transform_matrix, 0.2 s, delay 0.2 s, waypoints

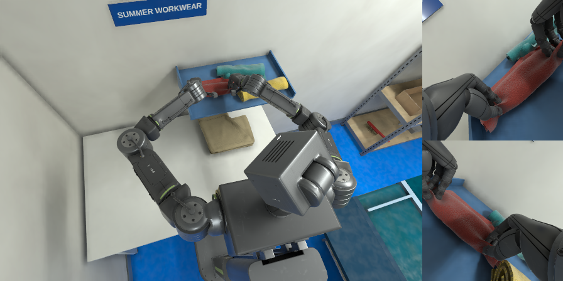R 644 -75 417, 20 12 -97, 97 10 21, 6, tips 14 27 105, 19 43 106, 3 46 106, -11 41 103, -23 40 91. L 649 81 417, 20 -8 -98, -97 12 -21, 4, tips 12 -25 106, 21 -39 105, 3 -43 106, -11 -40 103, -23 -40 92. Base. Camera -14 216 1214, 44 -15 -88, -22 -97 6
right matrix: -0.125 0.972 0.199 0.644 0.987 0.102 0.122 -0.075 0.098 0.212 -0.972 0.417; gripper: 0.006; thumb: 0.014 0.027 0.105; index: 0.019 0.043 0.106; middle: 0.003 0.046 0.106; ring: -0.011 0.041 0.103; little: -0.023 0.040 0.091
left matrix: -0.135 -0.970 0.200 0.649 -0.989 0.121 -0.083 0.081 0.057 -0.209 -0.976 0.417; gripper: 0.004; thumb: 0.012 -0.025 0.106; index: 0.021 -0.039 0.105; middle: 0.003 -0.043 0.106; ring: -0.011 -0.040 0.103; little: -0.023 -0.040 0.092
base: 0.000 0.000 0.000

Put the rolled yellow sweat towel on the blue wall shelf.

right matrix: -0.123 0.971 0.206 0.649 0.987 0.099 0.124 -0.076 0.100 0.218 -0.971 0.427; gripper: 0.000; thumb: 0.014 0.046 0.099; index: 0.017 0.034 0.102; middle: 0.004 0.039 0.103; ring: -0.010 0.037 0.101; little: -0.023 0.041 0.092
left matrix: -0.134 -0.968 0.210 0.654 -0.989 0.120 -0.082 0.079 0.054 -0.219 -0.974 0.427; gripper: 0.000; thumb: 0.014 -0.046 0.099; index: 0.017 -0.031 0.101; middle: 0.003 -0.037 0.103; ring: -0.011 -0.038 0.102
